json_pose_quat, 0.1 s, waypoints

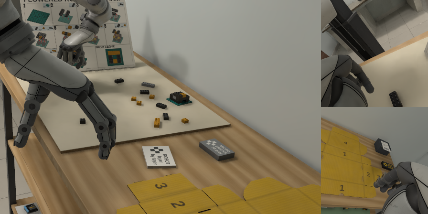R 492 -400 280, 0 0 -100, 100 0 0, 104, tips 9 -10 133, 25 112 135, 7 113 135, -11 113 131. L 320 540 64, -1 -1 -100, 68 73 -2, 25, tips 15 -22 123, 17 -79 124, 7 -47 80, -11 -44 71. Base. Camera 619 -997 598, 2 92 -39, 100 2 8
{"right": {"position": [0.492, -0.400, 0.280], "rotation": [0.000, -0.707, -0.707, 0.001], "gripper": 0.104, "thumb": [0.009, -0.010, 0.133], "index": [0.025, 0.112, 0.135], "middle": [0.007, 0.113, 0.135], "ring": [-0.011, 0.113, 0.131]}, "left": {"position": [0.320, 0.540, 0.064], "rotation": [0.003, -0.365, -0.931, 0.008], "gripper": 0.025, "thumb": [0.015, -0.022, 0.123], "index": [0.017, -0.079, 0.124], "middle": [0.007, -0.047, 0.080], "ring": [-0.011, -0.044, 0.071]}, "base": [0.000, 0.000, 0.000]}

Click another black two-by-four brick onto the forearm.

{"right": {"position": [0.493, -0.400, 0.280]}, "left": {"position": [0.290, 0.548, 0.043], "rotation": [0.005, -0.392, -0.920, 0.011], "gripper": 0.024, "thumb": [0.015, -0.022, 0.122], "index": [0.017, -0.079, 0.123]}}
